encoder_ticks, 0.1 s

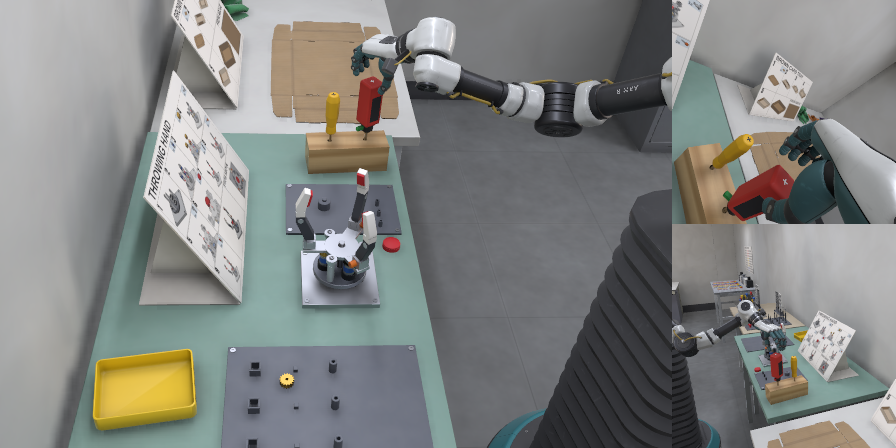R joints 25 45 88 -2 -83 45, 484 -626 246, 4 -32 -95, 55 -79 28, 56, tips 15 12 124, 21 82 125, 4 83 125, -13 83 122, -28 85 109. Torso joints 398. Base. Camera 917 667 1013, -21 -72 -66, -97 23 6
2333,2555,3045,2020,1107,2558,56,15,12,124,21,82,125,4,83,125,-13,83,122,-28,85,109,398,0,0,2048

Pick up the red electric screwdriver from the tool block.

2429,2582,2960,2141,1026,2585,56,15,11,124,21,82,125,4,83,125,-13,82,122,-28,86,109,398,0,0,2048
